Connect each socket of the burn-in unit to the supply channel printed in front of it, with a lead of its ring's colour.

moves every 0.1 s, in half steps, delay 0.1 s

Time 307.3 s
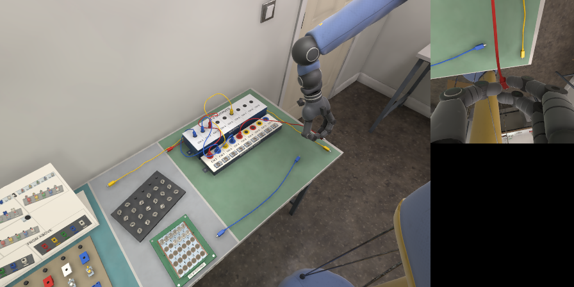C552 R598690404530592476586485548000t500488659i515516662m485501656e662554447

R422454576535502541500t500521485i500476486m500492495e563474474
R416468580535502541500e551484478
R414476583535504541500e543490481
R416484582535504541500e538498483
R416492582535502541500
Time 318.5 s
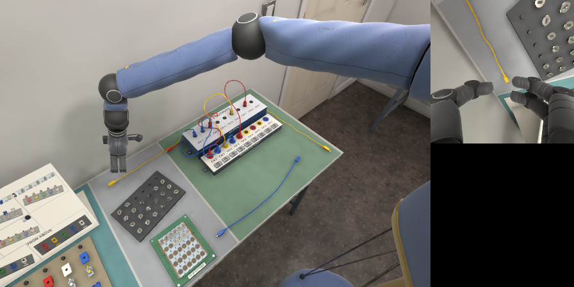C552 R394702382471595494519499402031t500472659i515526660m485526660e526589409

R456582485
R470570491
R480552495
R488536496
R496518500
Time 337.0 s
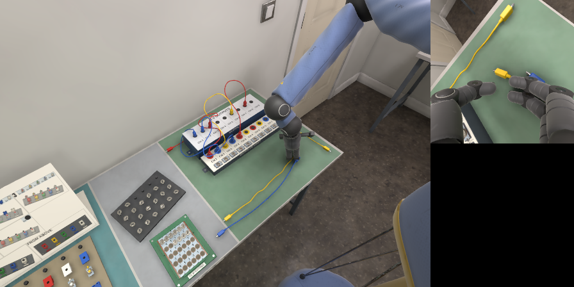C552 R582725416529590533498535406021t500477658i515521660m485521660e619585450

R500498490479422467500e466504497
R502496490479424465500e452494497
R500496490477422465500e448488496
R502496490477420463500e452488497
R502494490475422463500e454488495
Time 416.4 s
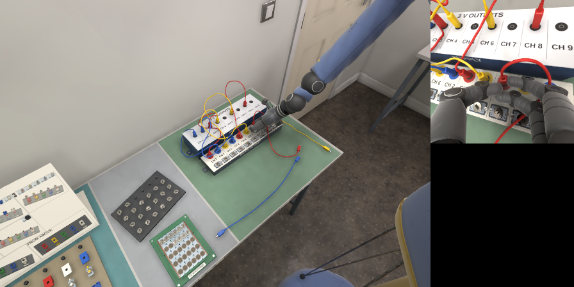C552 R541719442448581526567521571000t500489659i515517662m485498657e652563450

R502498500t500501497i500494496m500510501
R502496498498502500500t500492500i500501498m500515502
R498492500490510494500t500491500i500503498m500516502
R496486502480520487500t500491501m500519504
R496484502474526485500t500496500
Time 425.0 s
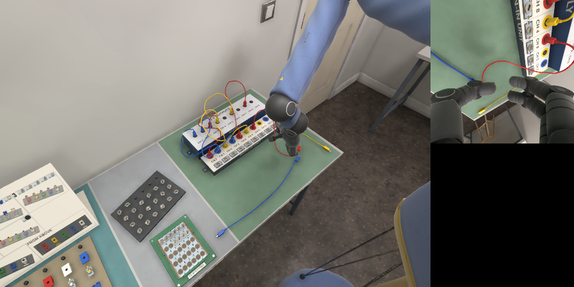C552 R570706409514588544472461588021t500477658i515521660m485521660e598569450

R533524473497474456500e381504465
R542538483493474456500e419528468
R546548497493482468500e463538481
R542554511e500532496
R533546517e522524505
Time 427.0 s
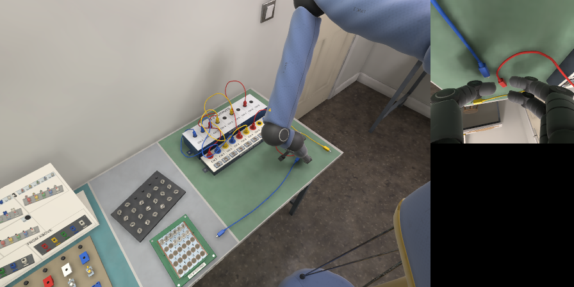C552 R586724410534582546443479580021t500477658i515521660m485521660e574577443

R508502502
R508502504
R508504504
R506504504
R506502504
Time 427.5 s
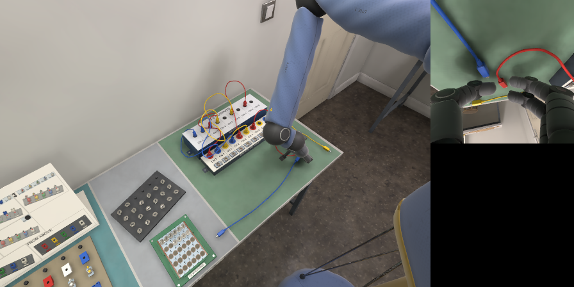C552 R588726412534582546443479580021t500477658i515521660m485521660e576577443

R508502504
R508502502
R506502502
R506502504
R506504504
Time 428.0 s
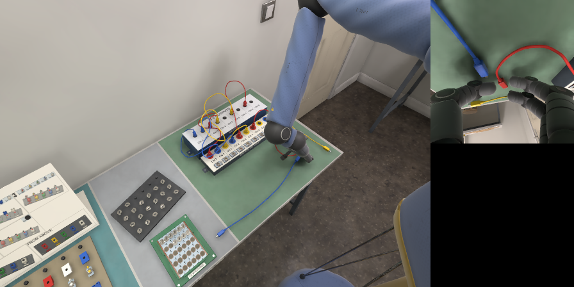C552 R589727413534582546443479580021t500477658i515521660m485521660e578578444

R506504502
R506502502
R508502504
R508502504e530506509
R506502504e536506513
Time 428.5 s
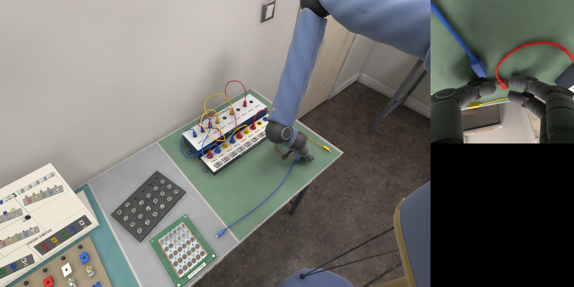C552 R591729415534582546443479580021t500477658i515521660m485521660e580578444

R508502504e534508511
R502496498e504498502
R500496496
hold
hold
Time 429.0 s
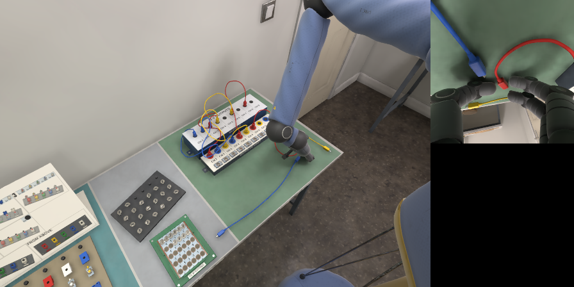C552 R591729415534582546443479580021t500477658i515521660m485521660e583579445

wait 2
R500496496t500502500i500497500m500497500
Ri500498499m500498499
R500496496t500506498i500495498m500495498
Rt500509496i500493497m500493497
Rt500501500i500499500m500499500
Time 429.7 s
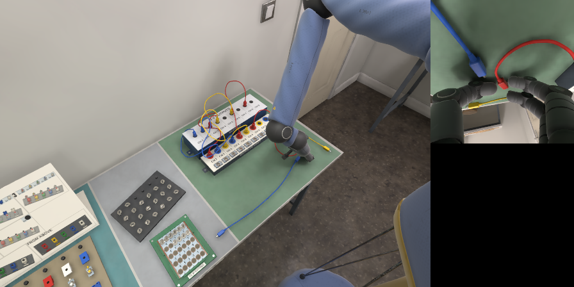C552 R591729415534582546443479580016t500480658i515519659m485519659e583579445

Rt500497502i500502502m500502502
Rt500495503
Rt500499501i500500501m500500501
Rt500505500i500495500m500495500
Rt500506500
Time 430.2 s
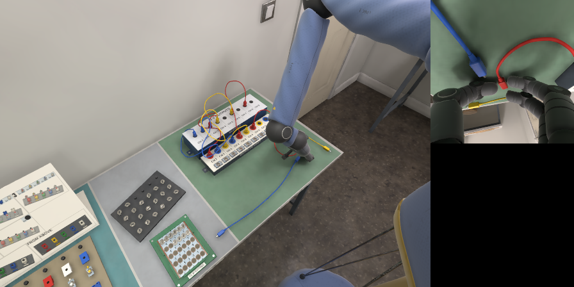C552 R591729415534582546443479580015t500480658i515518660m485518660e583579445

Ri500495500m500495500
Rt500504500i500495500m500495500
Rt500498500i500499500m500495500
Rm500495500
Rt500505497i500495497m500497498
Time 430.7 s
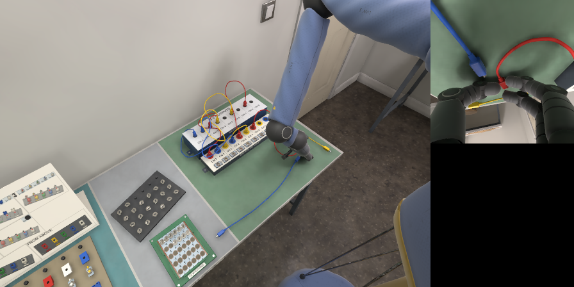C552 R591729415534582546443478580005t500485659i515515661m485510660e583579445

Rt500514492i500488494m500492494
Rt500520487i500483490m500487491
Rt500520486i500481489m500488492
Ri500479489m500492496
Rt500518488i500479489m500495498
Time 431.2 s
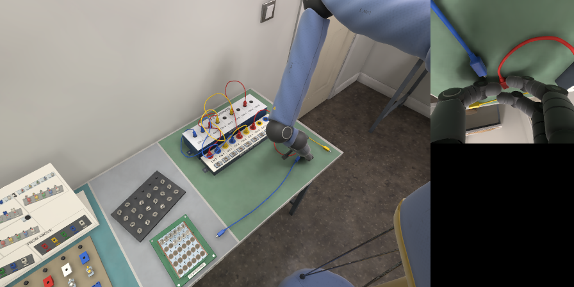C552 R591729415534582546443479580000t500487658i515516661m485500654e583579445

Rt500519487i500478488m500494497
hold
R500498498500500502500t500520486i500477487m500493495
R500478500502502508500
R502452500504508516500
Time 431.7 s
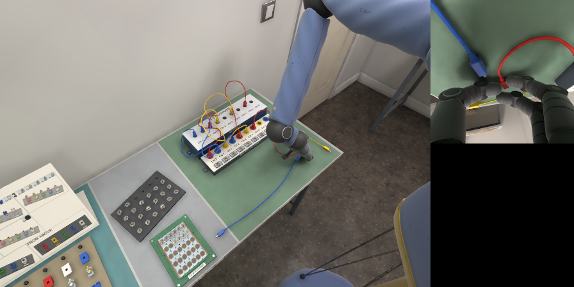C552 R591729415534582546443478580000t500488659i515516661m485500655e583579445

R504428498505514524500t500518488i500477488m500494497
R502414498505518534500t500520486i500476486m500493495
R500414500507520538500i500475486m500492495
R500428502505518534500
R496442506503518532500
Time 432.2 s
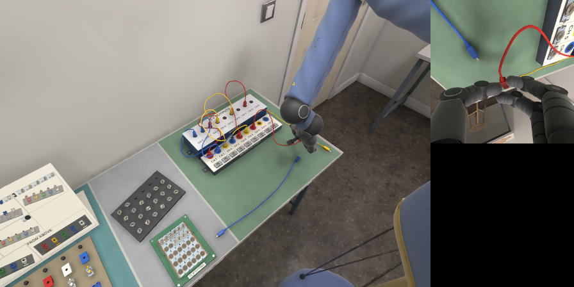C552 R590710416518587546462463585000t500488659i515516662m485500656e610568452

R494448506503518532500
R494448504503516530500
R496452506501516530500
R494460510499516530500e667490467
R492464512497516530500e661480459
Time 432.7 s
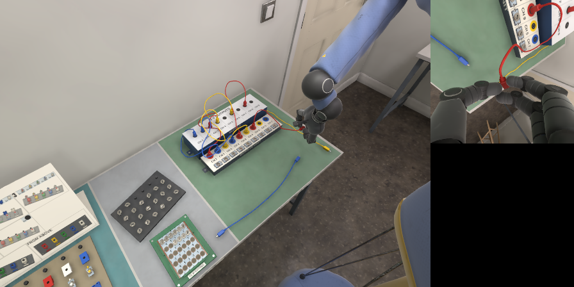C552 R589696418501589545489455589000t500488659i515516662m485500656e649565450

R492460514497516530500e657472449
R492462512497516528500e639474452
R492476506499510520500e593482461
R494488502498504510500e555490474
R496494500498502506500t500519486i500476486m500493495e541492481
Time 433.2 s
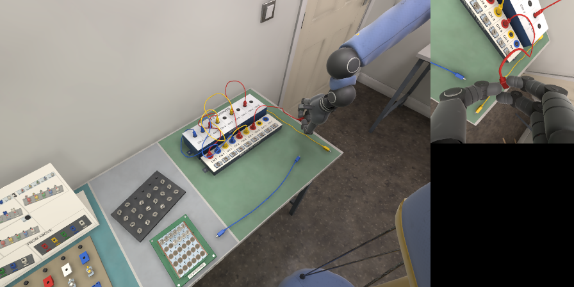C552 R586688422486589544512457590000t500488659i515516662m485500656e679560441

R496496500t500517488i500477487m500495496e534496483
R496494500498502504500t500514491i500480489m500497498e528496485
R498494500498502506500t500511493i500482491m500499499e530490487
R498494500e530498485
R498490500500502504500m500499499e528498485
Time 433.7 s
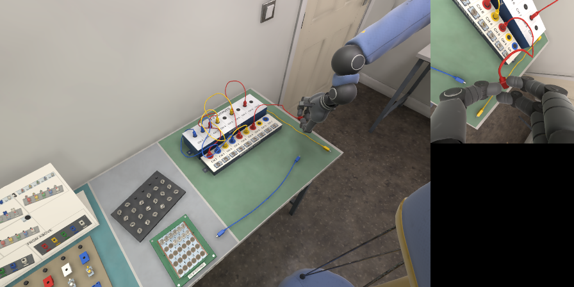C552 R586688423483589543516459590000t500488660i515516662m485500656e684558439

R496492500498502506500i500483491e522492489
R498496500498502504500t500510494i500484492e526496487
R498492500500502504500m500499500e526496487
R496492500500502504500t500511493i500483491m500499499e518492491
R498496500498502504500i500484491e522494489
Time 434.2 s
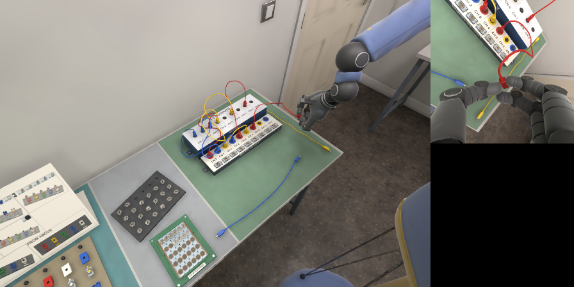C552 R585686424480588543519460590000t500488660i515515662m485500656e688557437

R498492502498502504500m500499499
R498492502500502504500
R498494500500502504500
R498494500498502504500
R496494502498502506500e522490489
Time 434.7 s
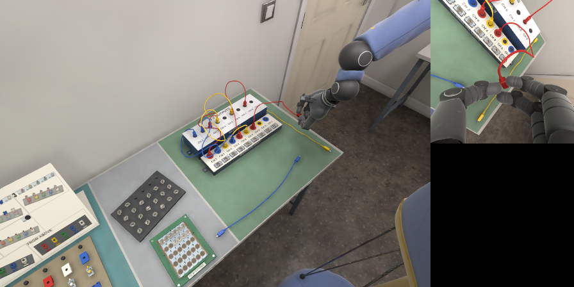C552 R584685425478588542522462590000t500488660i515515662m485500656e692556435

R496494502500502506500e518490489
R498492500500502504500e518494493
R498492500498502504500e512486494
R498496500498502504500e504480496
R498496500498502504500e504482496
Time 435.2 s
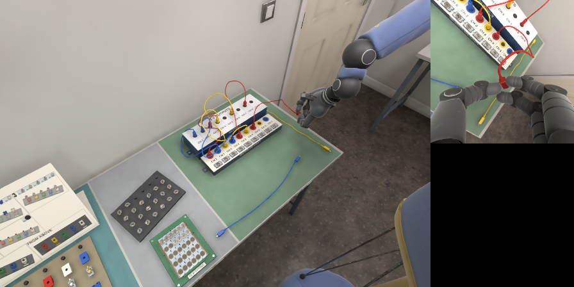C552 R584684426475587542526464590000t500488660i515515662m485500656e694553434

R496490502500502504500e504478498
R498492502500502504500e504480502
R496494500500502504500i500483491e500480500
R500496502500502504500e494474502
R500492506498504504500i500484491e488460502
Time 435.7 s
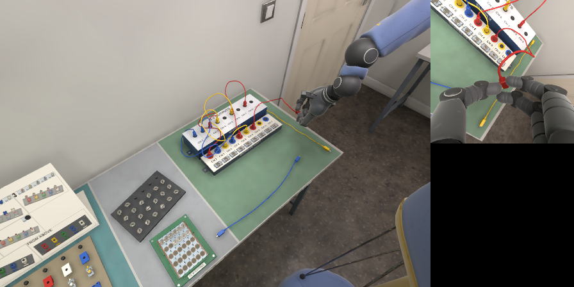C552 R583683427473587542529466590000t500488660i515515662m485500656e693547434

R500490506498504504500e480450505
R498492502500502504500e474450507
R498494500500502504500i500483491e472454507
R496496498498502506500i500484491e468456507
R494496498498502506500e468460507
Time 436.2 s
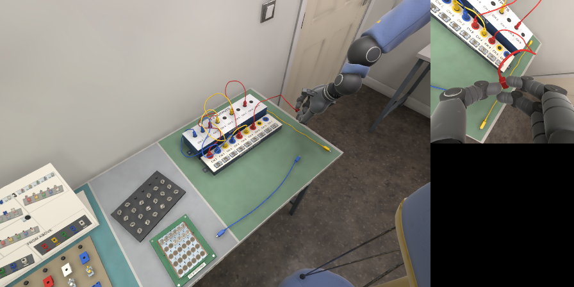C552 R583682429471586542532468589000t500488660i515515662m485500656e686535436

R492494506498504508500e466456507
R488490514496506512500e472456501
R488490516494506512500i500483491e488464496
R488490516494506512500e502478494
R490488516494506514500t500510493i500484491e508484492
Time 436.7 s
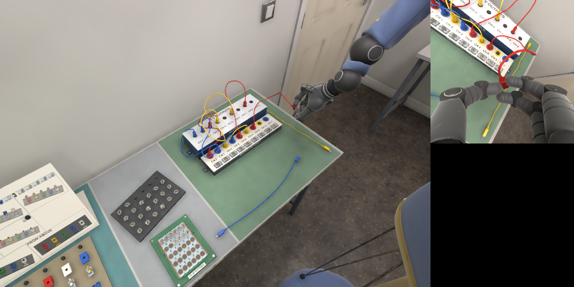C552 R580681432466585540539474589000t500488660i515515662m485500656e678525437

R490490516494506514500e512490492
R490490516494506514500e514496492
R488490516494506512500
R488490516494508512500
R487492522492510516500
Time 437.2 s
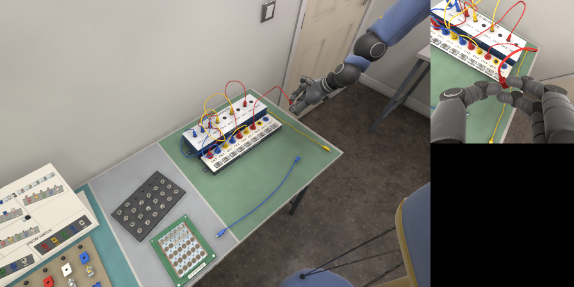C552 R576679437458583537547484587000t500488660i515515662m485500656e681522435

R466490555485516530500
R443492590475522543500t500512493i500483491
R433502606469522545500e500540510
R433516606471518539500t500514491i500481489m500497498e487556520
R437538590483512527500t500515490i500480488m500495497
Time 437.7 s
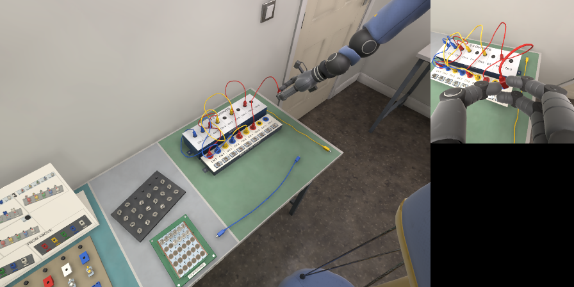C552 R565678455441574531560516578000t500488660i515515662m485501656e683525435

R444556568492506514500t500517488i500478487m500494496
R459568539t500519486i500476485m500493495
R477568519500502500500t500521485i500475484m500491494
R488554504
R496538500i500474484
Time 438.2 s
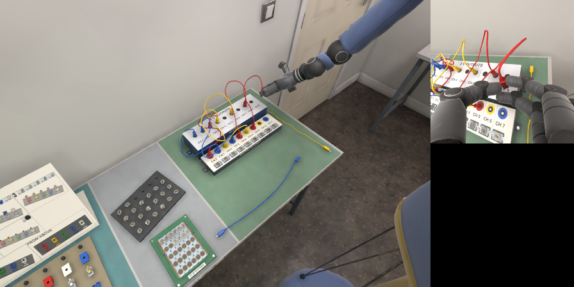C552 R551693472433569527562531572000t500488660i515516662m485499656e671541443

R500518498t500520486i500475485m500492495
R502504496t500517489i500478487m500495497
Rt500514491i500480489m500498498
Rt500510493i500483490m500500499
hold
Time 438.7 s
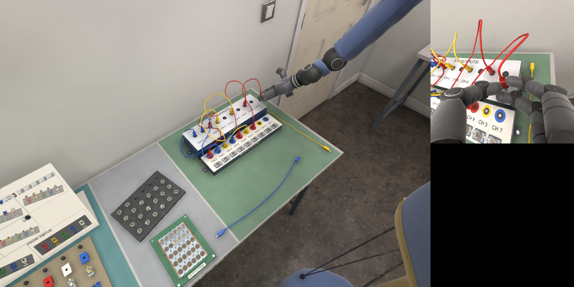C552 R551699472433569528562531572000t500488660i515516662m485500657e667545445

hold
R486498506
R472500515
R465504519
R463508521
R466512515
